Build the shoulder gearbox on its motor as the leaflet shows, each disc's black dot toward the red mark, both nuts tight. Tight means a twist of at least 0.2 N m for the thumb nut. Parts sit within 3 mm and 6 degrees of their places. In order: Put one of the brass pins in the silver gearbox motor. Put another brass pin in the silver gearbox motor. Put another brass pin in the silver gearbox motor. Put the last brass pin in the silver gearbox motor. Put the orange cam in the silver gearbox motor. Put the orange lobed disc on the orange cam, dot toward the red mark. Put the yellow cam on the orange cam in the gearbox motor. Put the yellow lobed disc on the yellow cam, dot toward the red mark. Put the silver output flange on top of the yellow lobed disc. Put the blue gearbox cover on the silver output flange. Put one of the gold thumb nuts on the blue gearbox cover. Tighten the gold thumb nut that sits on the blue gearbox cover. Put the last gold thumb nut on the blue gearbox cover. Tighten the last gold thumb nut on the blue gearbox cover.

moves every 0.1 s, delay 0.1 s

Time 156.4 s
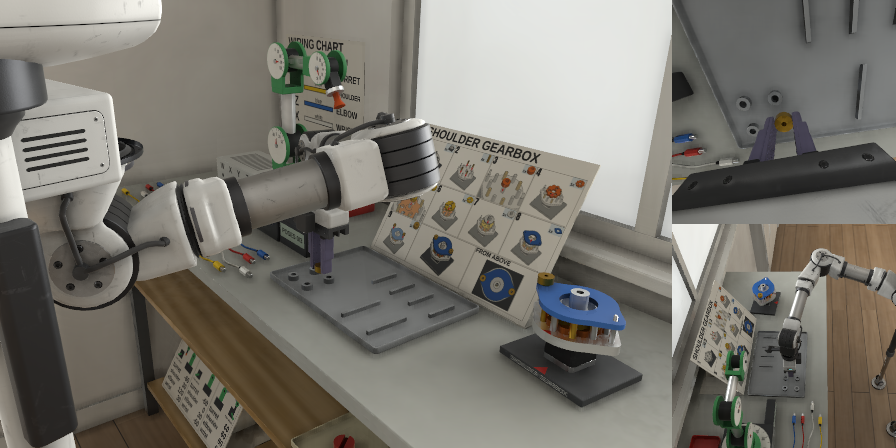C520 R493625515500600500560500420023e519547429

R542487469500470500500e510502460
R548486465500465500500
R552486462500462500500
R552486462500461500500
R552486462500461499500
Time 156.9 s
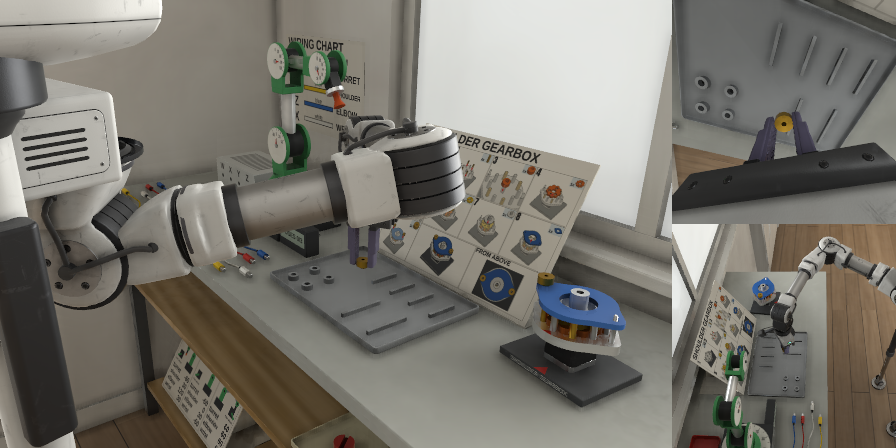C520 R515615499499600500593501465023e523547409

R552486462500461499500
R552485462500461499500
R552485462500461500500
R552486462500461500500
R552486462500461499500
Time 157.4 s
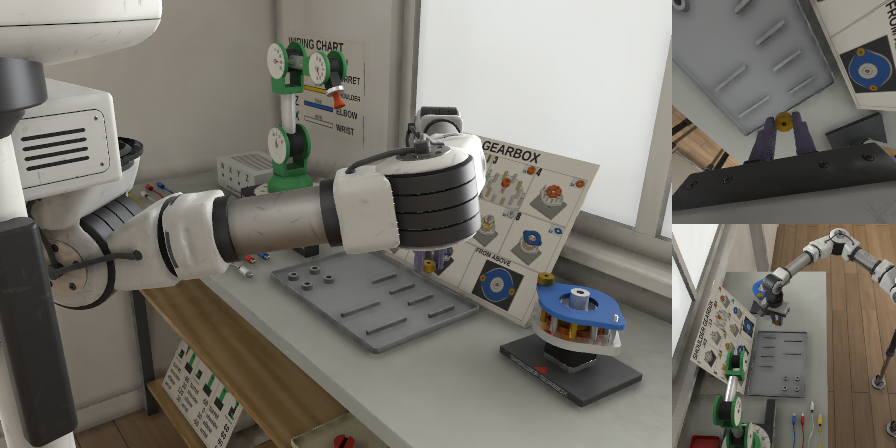C520 R538609482500600501597500524023e523547391

R552486462500461499500
R552485462500461499500
R552486462500461499500
R552486462500461499500
R552485462500461499500
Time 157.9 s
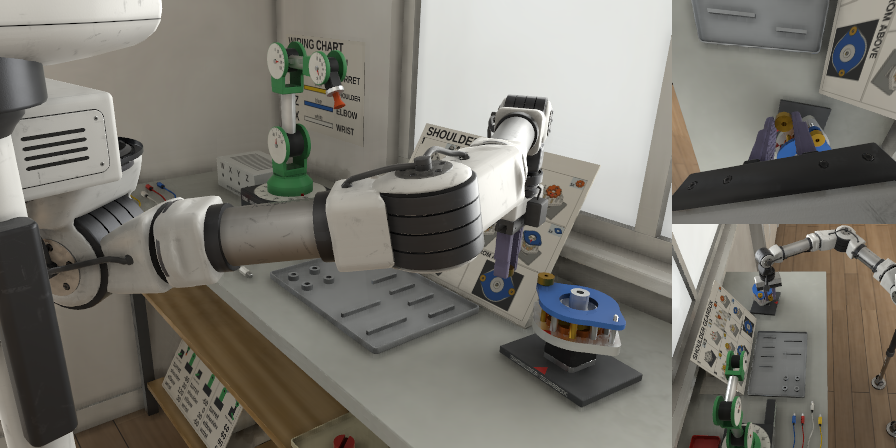C520 R565602463499600501561500579023e522549382

R551485463500462499500
R547487466499465499500
R542491470499468499500
R535501475499473499500
R528512480500479499500
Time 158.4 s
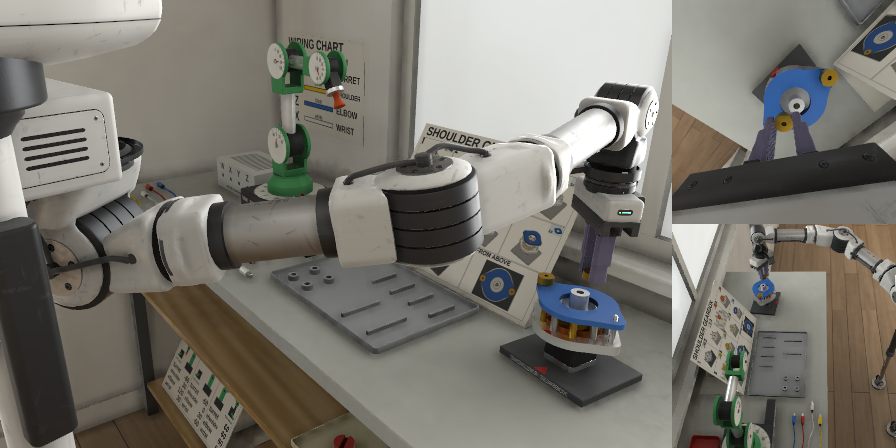C520 R591595443498600500496500600023e523548386

R517519488500487499500
R508520495500494499500
R502514499
hold
hold
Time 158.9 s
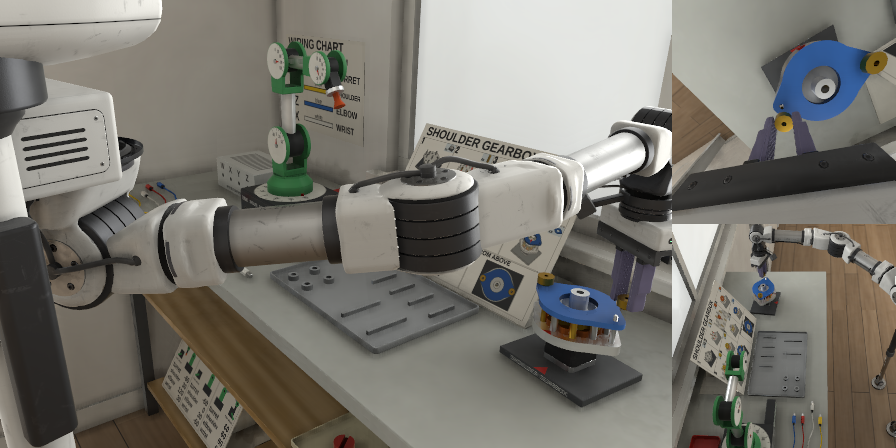C520 R599602437499600500475500597023e524552389

hold
R499500500
R497500500
R495501499
R494501499
R495501499
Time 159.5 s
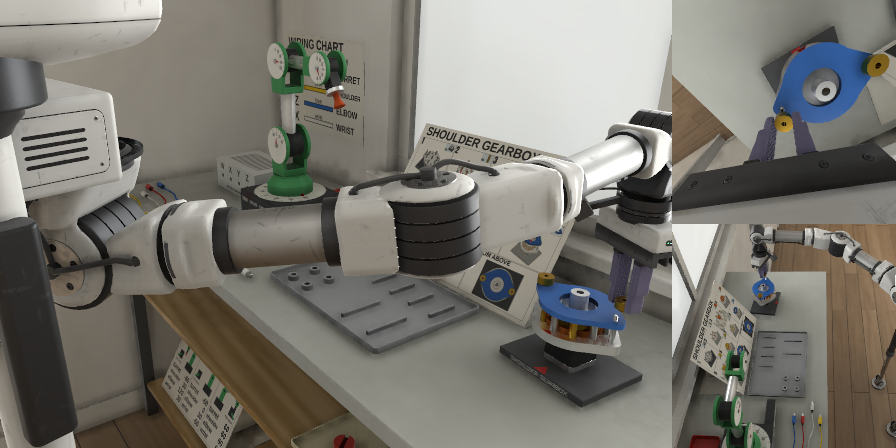C520 R598602437499600500476500597023e523552388

R495501499
R496502499
R498503499
R499504500
R500505500
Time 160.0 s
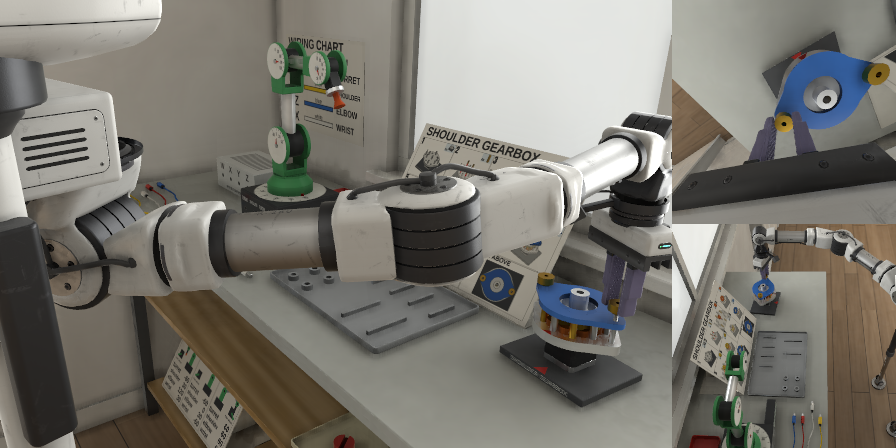C520 R596603436499600500476499597023e523553385

R500505500
R500506500
hold
R500500500
hold
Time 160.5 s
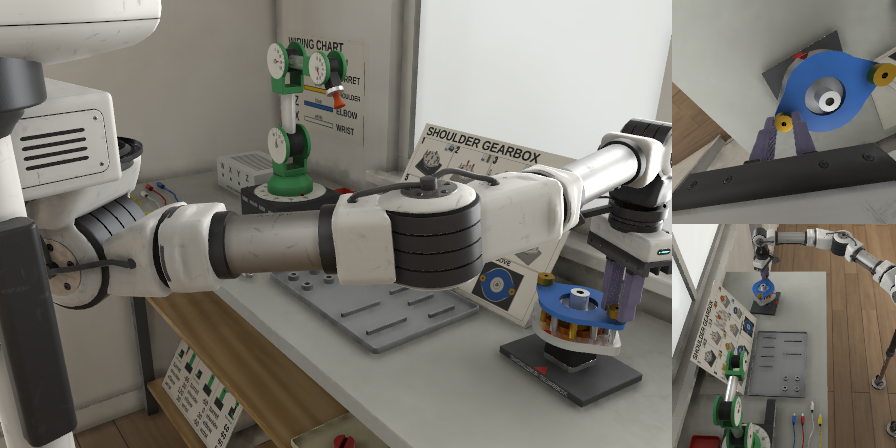C520 R596605436499600500476500597022e523554384

hold
hold
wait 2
R500500501500520500500
R500500501500542500500
R500500501500556500500
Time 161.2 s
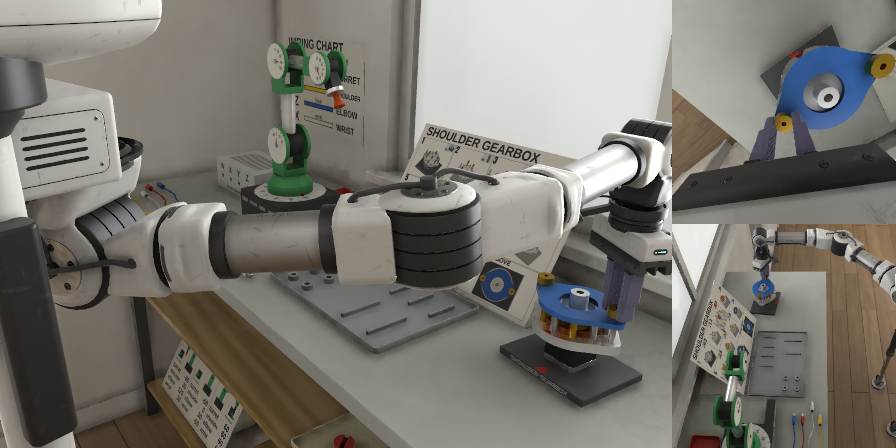C520 R596605436499600500484500599022e523554384

R500500501500559501500
R500500501500561501500
R500500501500562501500
R500500501500562500500
R500500501500561501500
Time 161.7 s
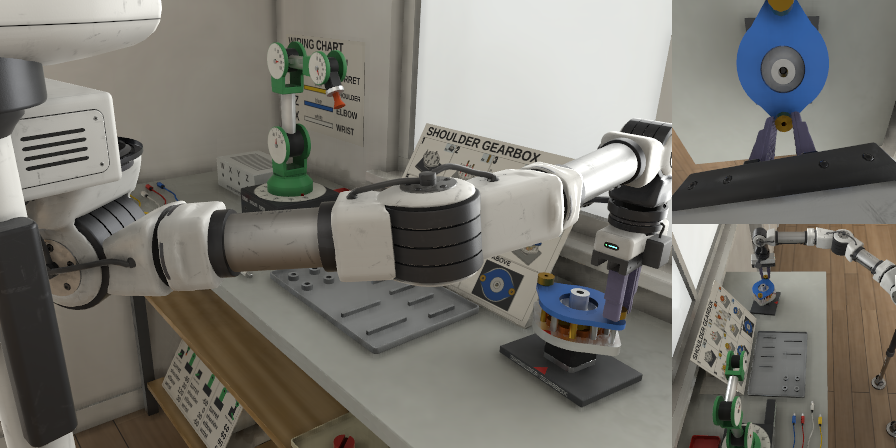C520 R596605436499600500582500557022e523553384

R500500501500561501500
R501500501500562501500
R501500501500562500500
R501500501500562500500
R501500501500562500500
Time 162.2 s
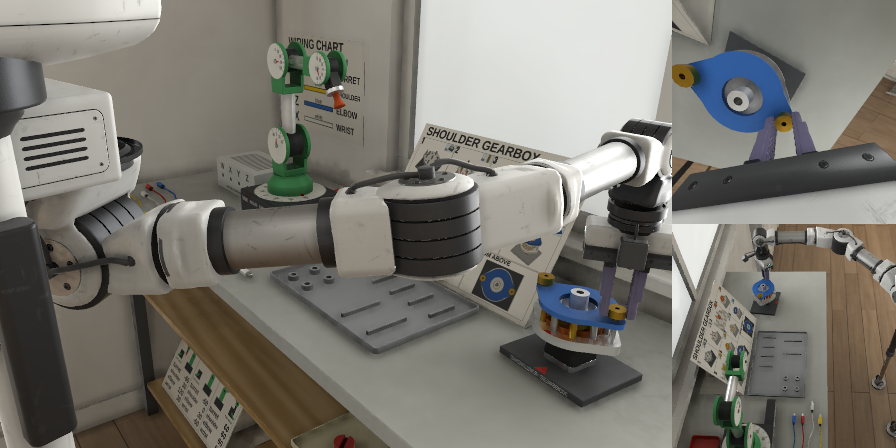C520 R596605436499600500589500455022e523551384

R501500501500562500500
R501500501500562500500
R501500501500561501500
R501500501500561501500
R501500501500562500500
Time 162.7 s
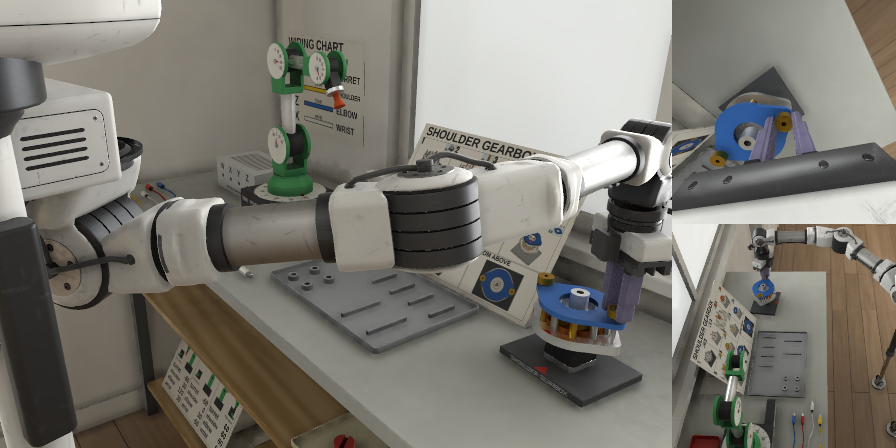C520 R596605436499600500504500400022e522550384

R501500501500562500500
R501500500500562500500
R501499500500562500500
R501499500500561500500
R501499500500559500500
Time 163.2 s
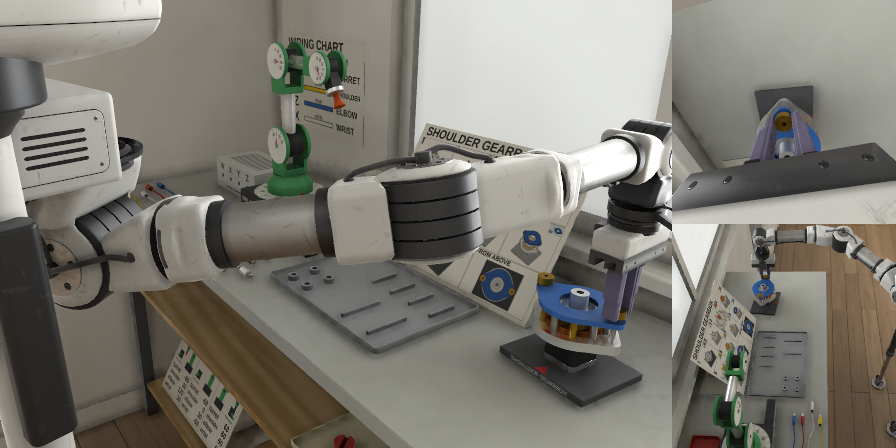C520 R596605436499600500414499449022e522548385

R501499500500553501500
R501499500500536501500
R501499500500519500514e501502501
R501499500500508500511
R501499500500504500500
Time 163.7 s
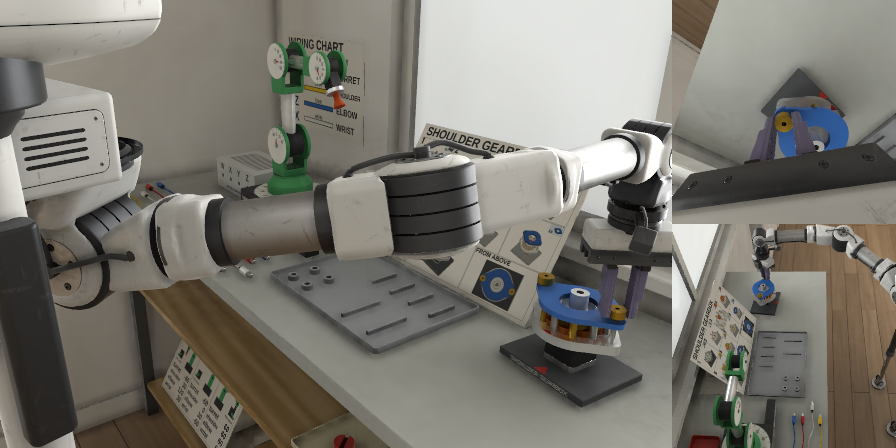C520 R596605436499600500401499512022e522547385

hold
hold
hold
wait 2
R500500500500479500500
R500501500500457500500
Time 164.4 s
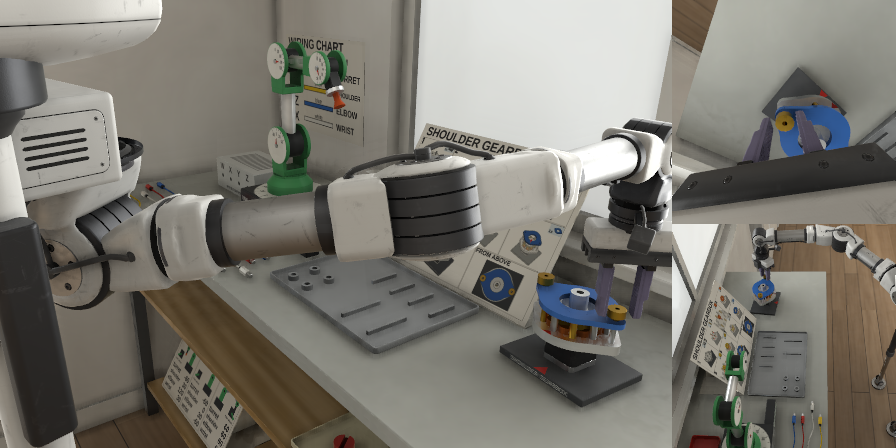C520 R596605436499600500401499514033e522547385

R500501500500442500500
R500501500500439499500
R500500501500437499500
R500500501500437500500
R500500500500437500500
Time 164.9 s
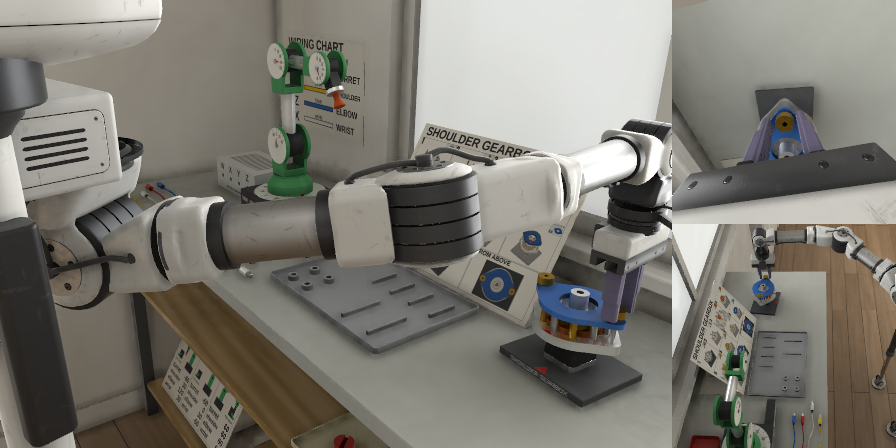C520 R596605436499600500428499430033e522549385

R500501500500437500500
R500500500500437499500
R500500501500436499500
R500500500500436500500
R500501500500437500500
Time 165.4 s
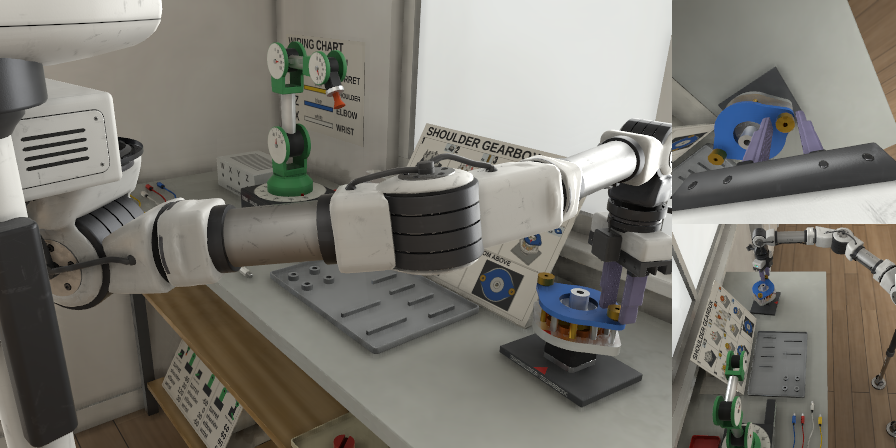C520 R596605437500600500519500402033e523551385

R500501500500437500500
R500500500500437500500
R500500500500437500500
R500500500501437500500
R500500500501436500500
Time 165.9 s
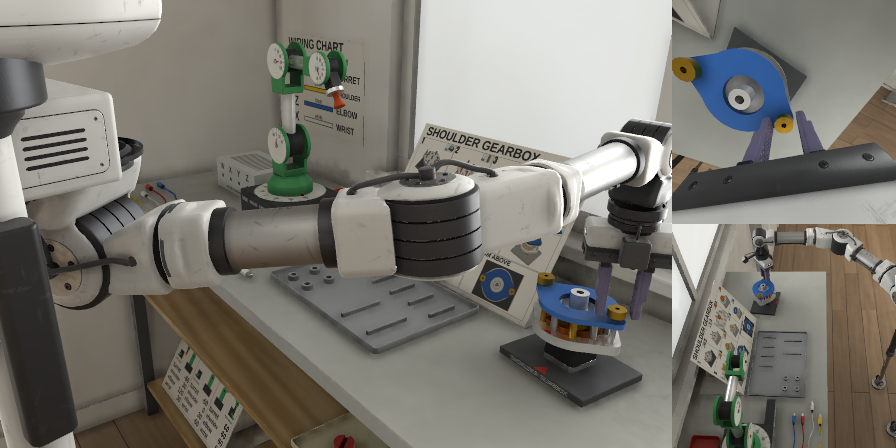C520 R596605437499600500596501472033e523552385

R500500499500436499500
R500500500500437499500
R499500500500437500500
R500500500500437500500
R500501500500437500500
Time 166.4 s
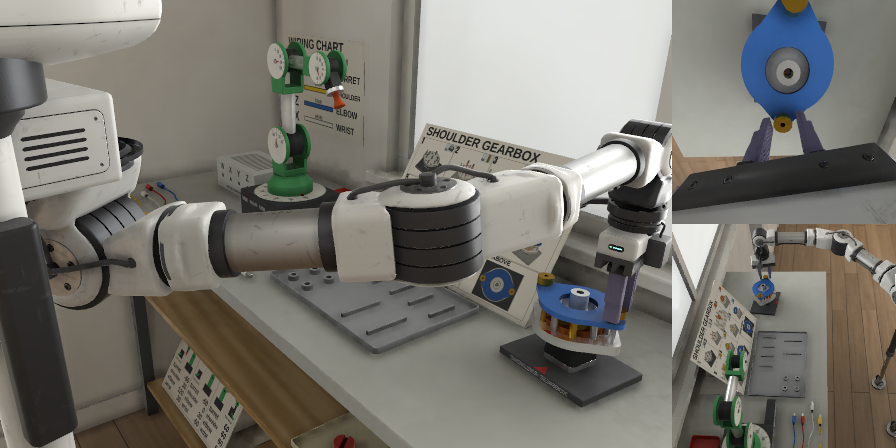C520 R596605437500600500568500573033e523553384

R500501499500440500500
R500500500500446500500
R500500500500463500500
R500500500500480500478
R500500500500492500500
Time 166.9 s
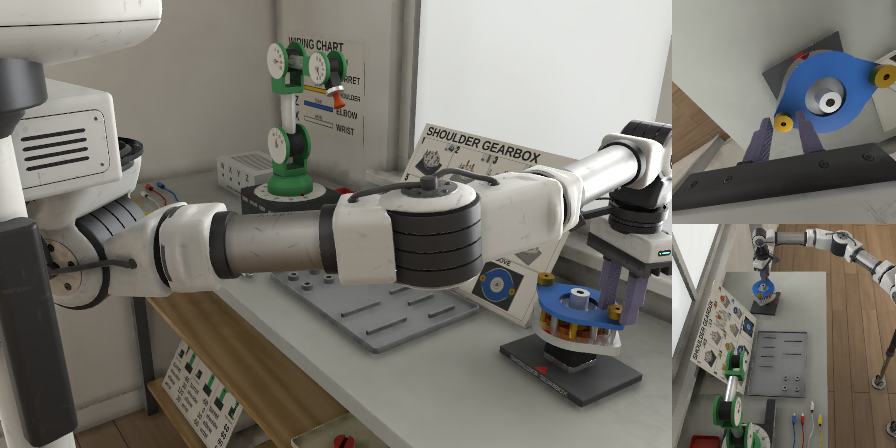C520 R596605437499600500470500595033e523554385

hold
R500500500500499500500
hold
hold
hold
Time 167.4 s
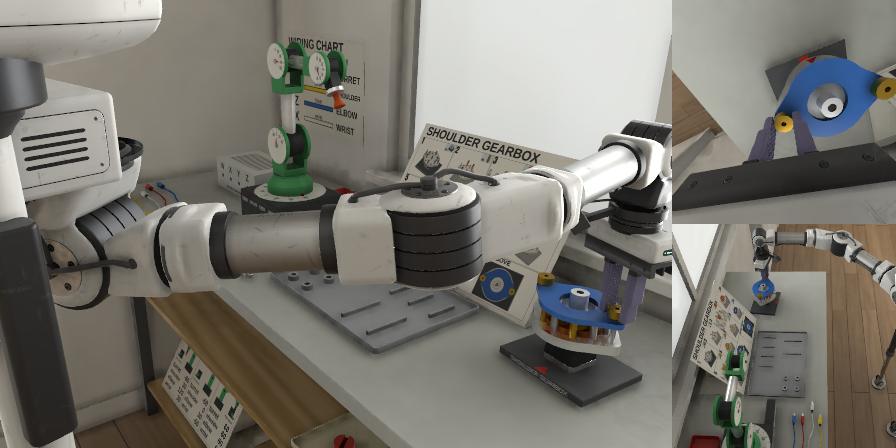C520 R596605436499600500463500593024e523554385

hold
R500500500500521500500
R500500500500543500500
R500500500500557500500
R500500501500561500500
R500500501500563500500
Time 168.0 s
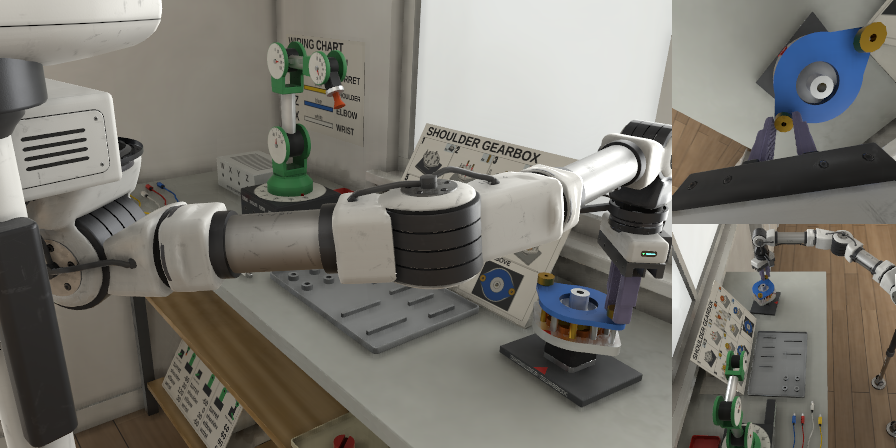C520 R596606436499600500520500598024e523553384

R500500501500563500500
R500500501500563500500
R500500501500563501500
R500500501500564501500
R500500501500564500500
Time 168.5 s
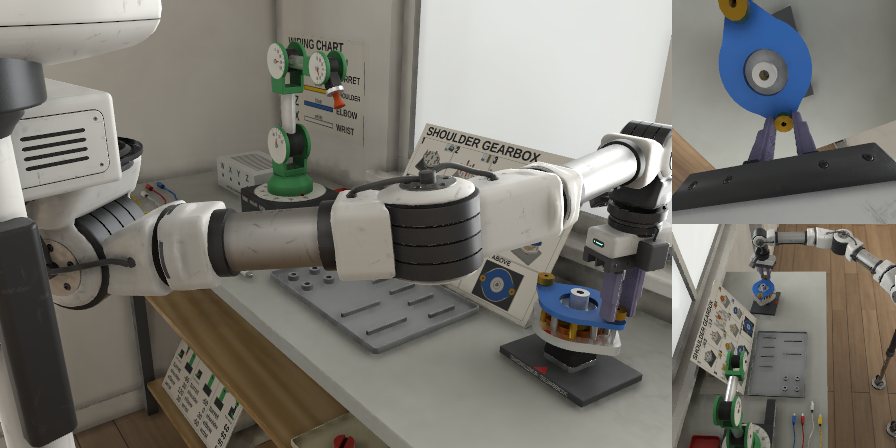C520 R596606436499600500596501527024e523552384

R501500501500563500500
R501500501500563500500
R501500501500563500500
R501500501500563500500
R501500501500563500500
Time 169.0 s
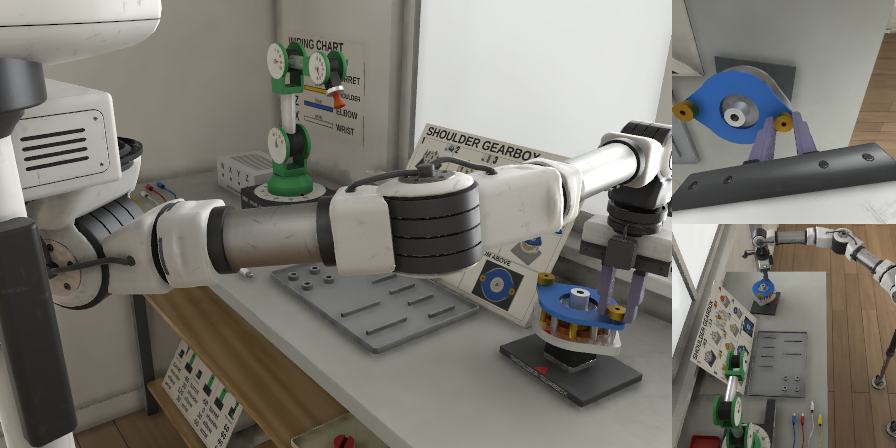C520 R596606436499600500575500434024e523551384

R501500501500564500500
R501500501500564500500
R501500501500564500500
R501500501500563500500e500501500
R501500501500563500500
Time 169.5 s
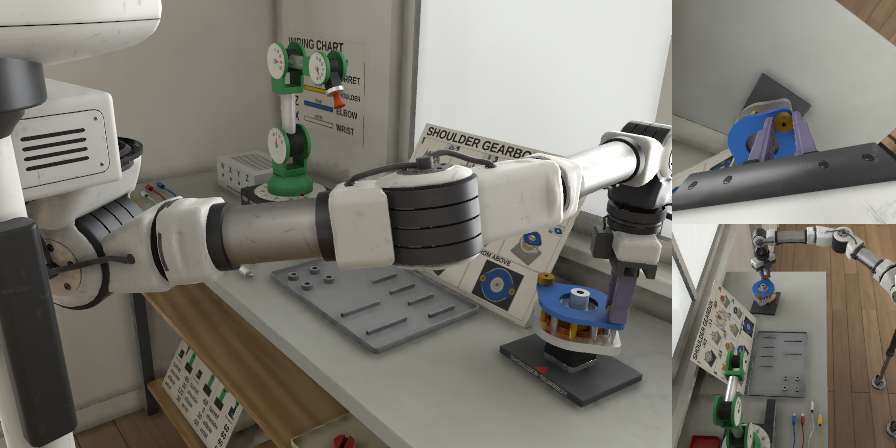C520 R596606436499600500464499407024e522549385

R501500500500563500500
R501500500500563500500
R501500500500560501500
R501500500500554501500
R501500500500537500500
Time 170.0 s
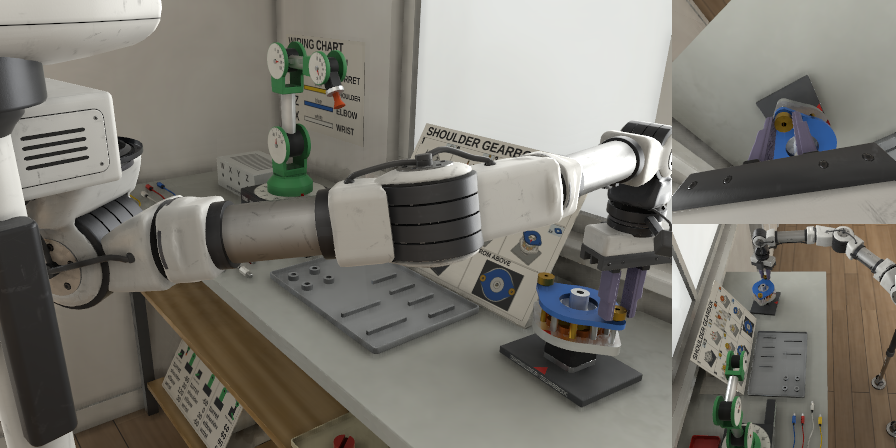C520 R596606436499600500403499476024e522549385

R501500500500520500515
R501500500500508500509
R501499500500504500500
hold
hold
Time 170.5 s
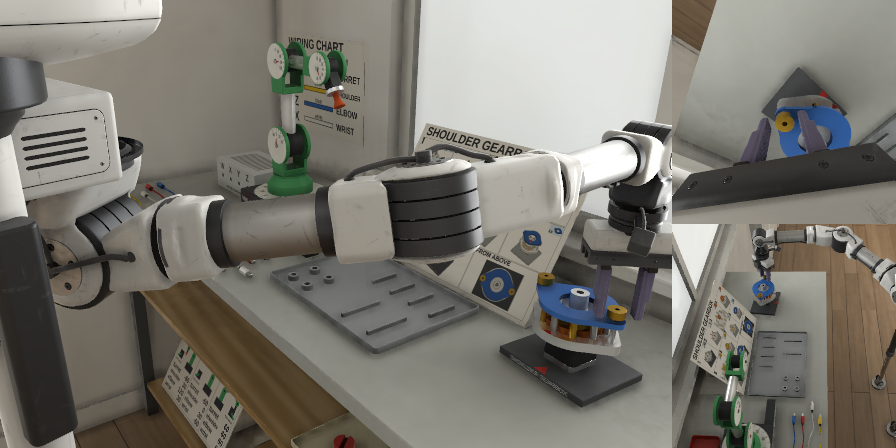C520 R596606436499600500401499514035e522548385

hold
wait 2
R500501500500479500500
R500501500500457500500
R500501500500442500500
R500500500500439499500
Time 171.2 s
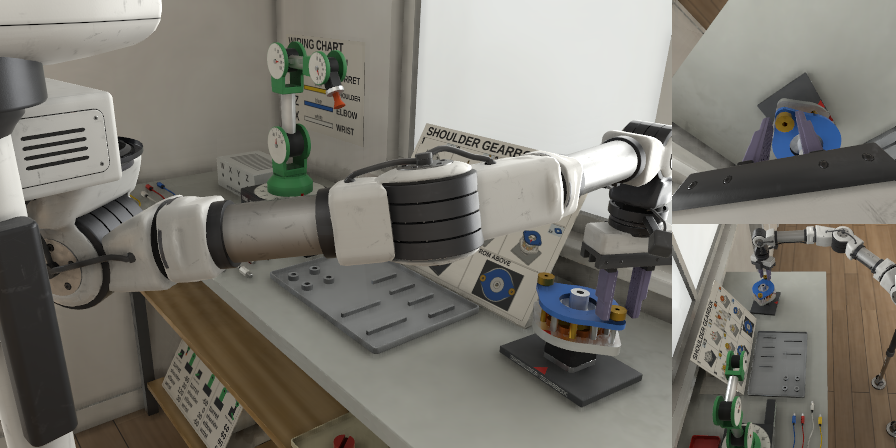C520 R596606436499600500403499477033e522549385

R500500500500437499500
R500500500500437499500
R500500500500437500500
R500500500500437500500
R500500500500437500500
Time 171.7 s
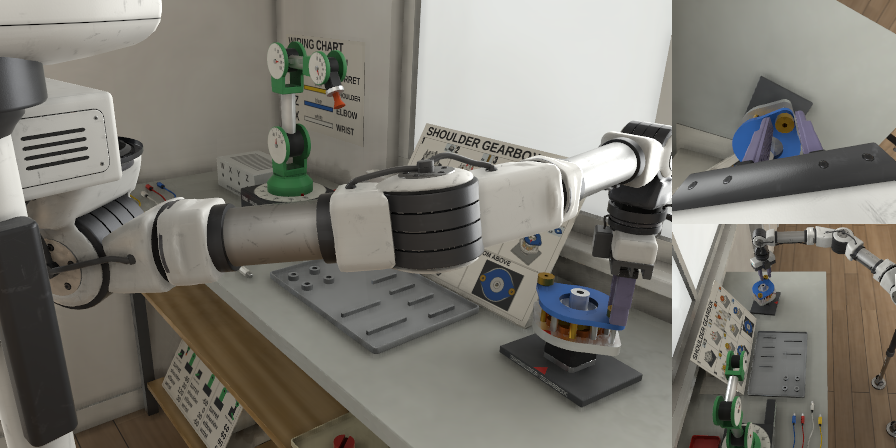C520 R596606436499600500476500403033e523550385

R500500500500436499500
R500500500500436499500
R500500500500437500500
R500500500500437500500
R500500500500437500500
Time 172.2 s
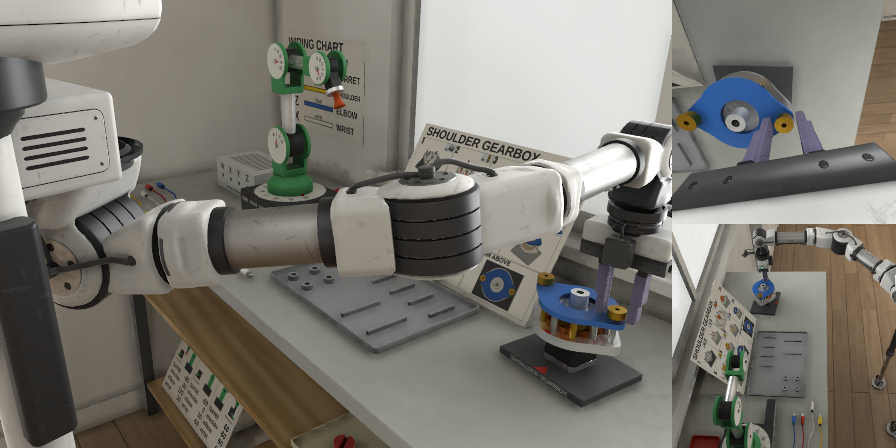C520 R596606436499600500575500434033e523551385

R500500500500437500500
R500500500500437500500
R500500500501436500500
R500500500501436500500
R500500500500437499500
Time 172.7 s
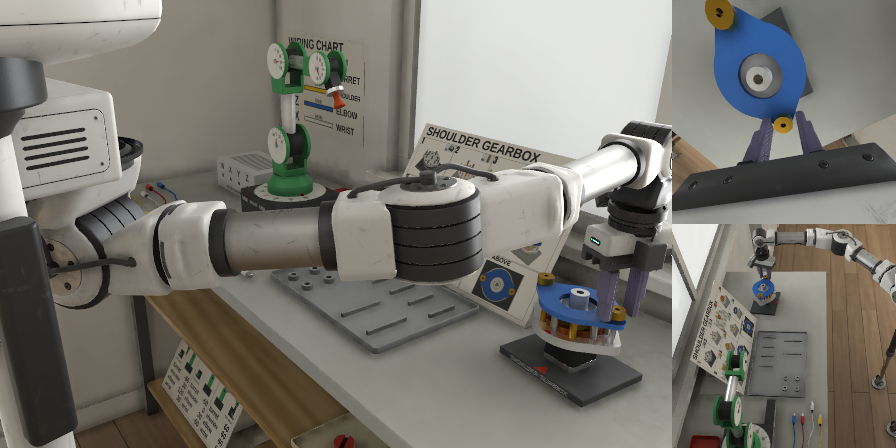C520 R596606437499600500593501538033e523553385

R500501500500437499500
R500501500500437500500
R500500499500437500500
R500500500500440500500
R500500500500446499500
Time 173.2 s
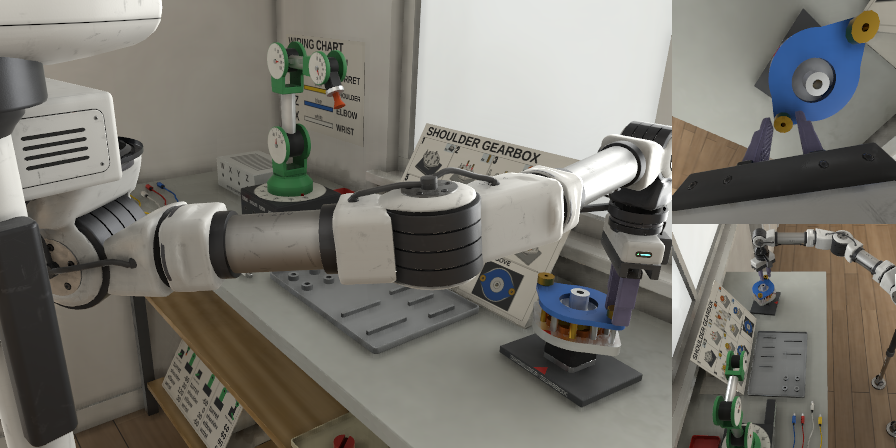C520 R596606436499600500509500600033e523554385

R500500501500463500500
R500500500500481500478
R500500500500492500500
hold
R500500500500499500500
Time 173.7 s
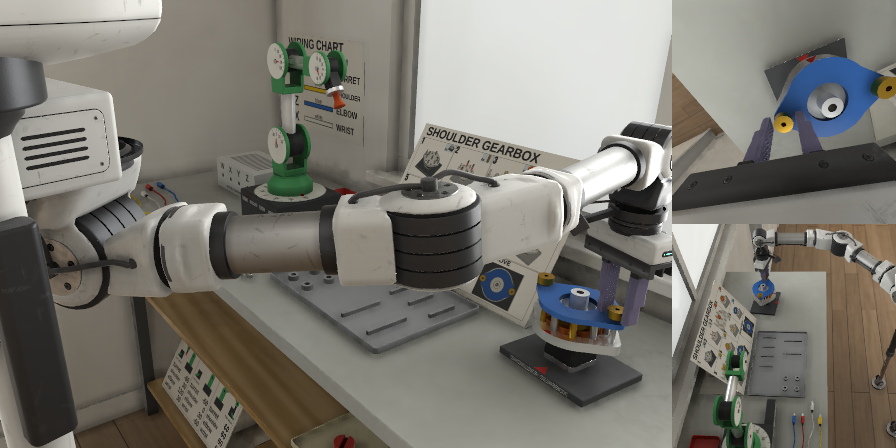C520 R596606436499600500463500593025e523554384

hold
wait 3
R500500500500521500500
R500500500500543500500
R500500500500557500500
R500500501500561501500
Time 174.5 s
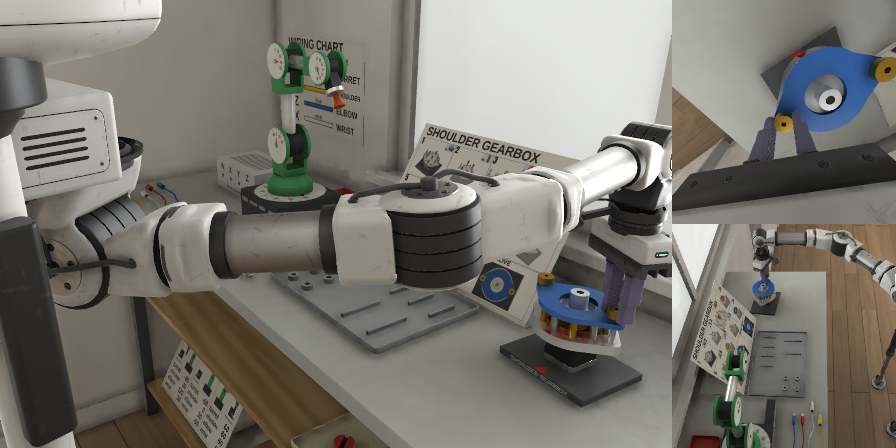C520 R596606436499600500490500599023e523554384

R500500501500563501500
R500500501500563500500
R500500501500563500500
R500500501500563500500
R500500501500563500500
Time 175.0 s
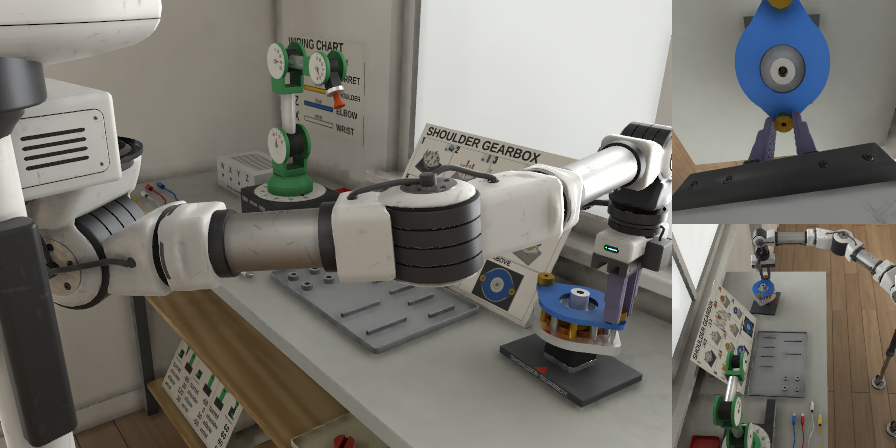C520 R596606436499600500583501556023e523553384

R500500501500563500500
R501500501500564500500
R501500501500564500500
R501500501500563500500
R501500501500563500500
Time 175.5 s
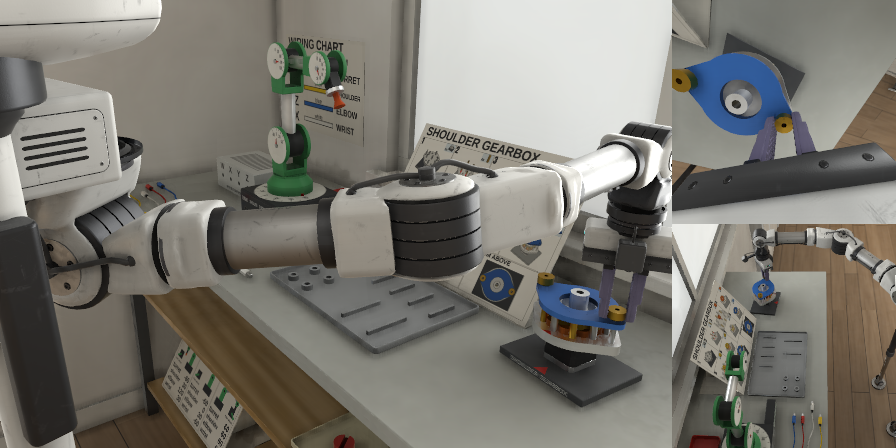C520 R596606436499600500592500462022e523552384

R500500500500563501500
R500500500500564501500
R500500501500564501500
R500500501500563500500e500502500
R500499501500563500500
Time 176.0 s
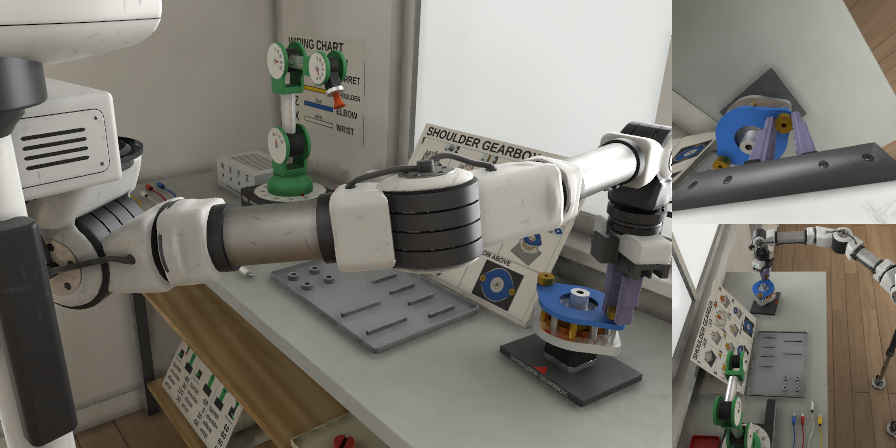C520 R596606436499600499508500400022e523550385

R501499501500563500500
R501499501500563500500
R501499501500563500500
R501499501500560500500
R501499501500554500500
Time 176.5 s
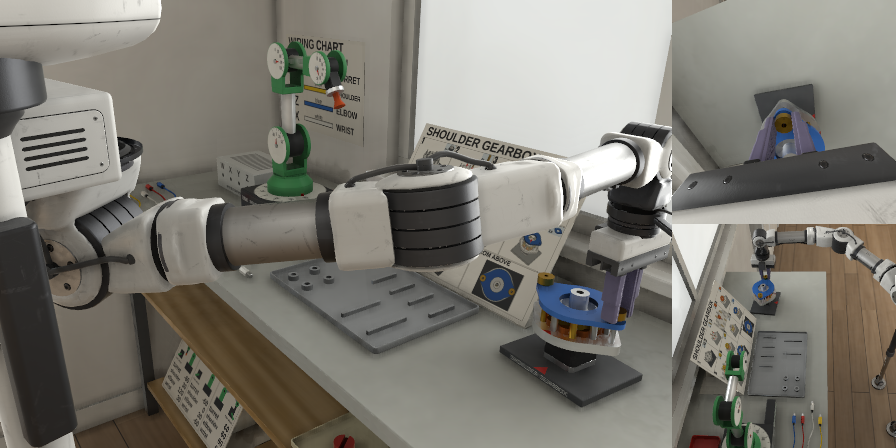C520 R596606436499600499415499447022e522550385

R501499501501537500500
R501499501501520500514
R501499501500508500511
R501499501500504500500
hold
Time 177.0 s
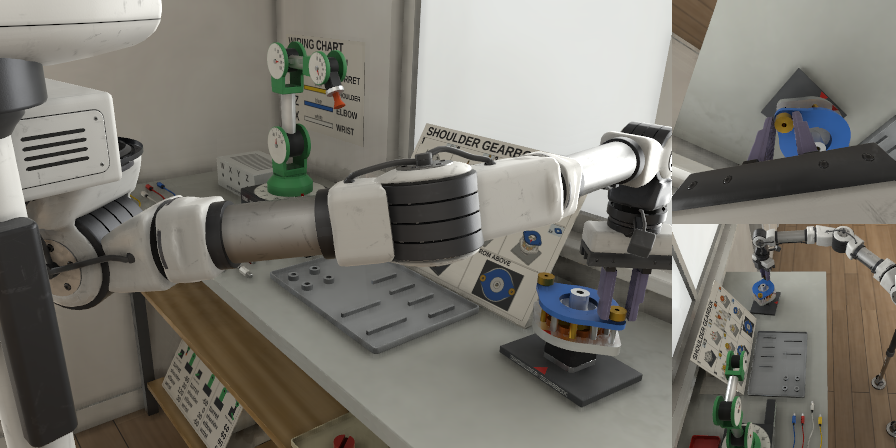C520 R596606436499600500401499513032e522548385

hold
hold
hold
R500500500500478500500
R500500500500457500500
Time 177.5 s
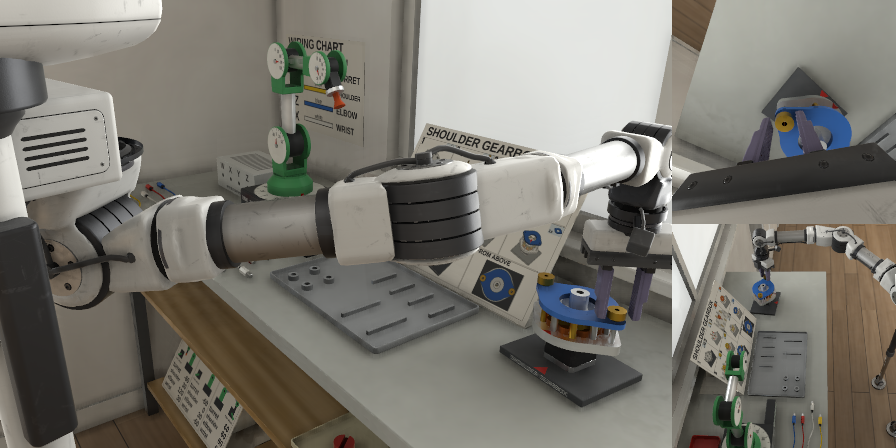C520 R596606437499600500401499514033e522548385

R500501500500443500500
R500501501500439500500
R500500500500437500500
R500499500500437499500
R500500500500437499500
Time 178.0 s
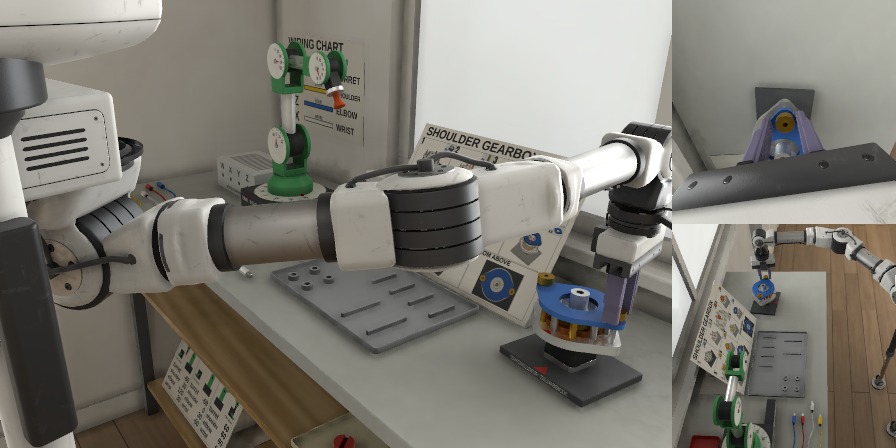C520 R596606437499600499437499423033e523550385

R500500500500436500500
R500500500500436500500
R500500500500437500500
R500501500500437499500
R500500500501437500500
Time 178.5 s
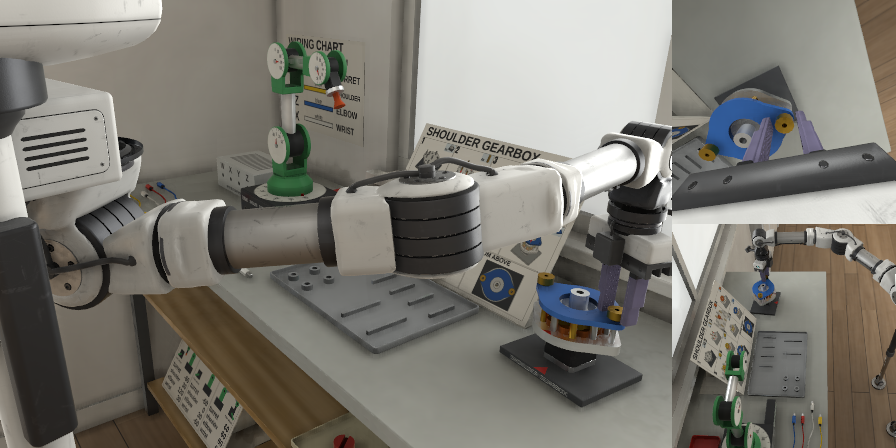C520 R596606437499600499530500405033e523551385

R500500500501437500500
R500500500500437500500
R500500500500436499500
R500500500500436499500
R500500500500437500500
